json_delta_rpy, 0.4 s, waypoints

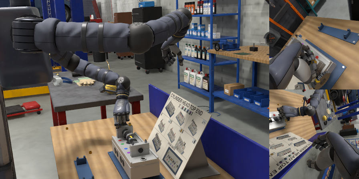R 640 -50 1234, 37 12 -92, -38 92 -4, 44, tips 15 17 124, 21 76 126, 4 76 125, -12 77 122, -27 78 110. L 418 112 923, 0 0 -100, 42 91 0, 2, tips 17 -34 106, 19 -58 108, 7 -44 64, -9 -41 58, -21 -41 52. Base. Camera 54 -1274 1452, 30 92 -23, 95 -32 -5

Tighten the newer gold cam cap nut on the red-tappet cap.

{"right": {"position": {"x": -0.4, "y": -0.1, "z": -0.4}, "thumb": {"thumb_x": -0.2, "thumb_y": -0.5, "thumb_z": 0.0}, "index": {"index_x": 0.0, "index_y": 0.8, "index_z": -0.1}, "middle": {"middle_x": 0.1, "middle_y": 0.7, "middle_z": 0.5}, "ring": {"ring_x": 0.0, "ring_y": -0.7, "ring_z": -0.1}, "little": {"little_x": -0.1, "little_y": 0.1, "little_z": 0.0}}, "left": {"position": {"x": -3.5, "y": -1.3, "z": 0.4}, "rotation": {"roll": -0.2, "pitch": -0.1, "yaw": -50.2}, "grip": 0.00, "thumb": {"thumb_x": 1.2, "thumb_y": -8.6, "thumb_z": -4.3}, "index": {"index_x": 1.0, "index_y": 8.8, "index_z": -4.7}, "middle": {"middle_x": 0.0, "middle_y": -0.5, "middle_z": -0.8}, "ring": {"ring_x": 0.0, "ring_y": -0.1, "ring_z": -0.1}, "little": {"little_x": 0.1, "little_y": -1.0, "little_z": -0.8}}, "base": {"forward": 0.0, "left": 0.1, "turn_left": 0.0}}
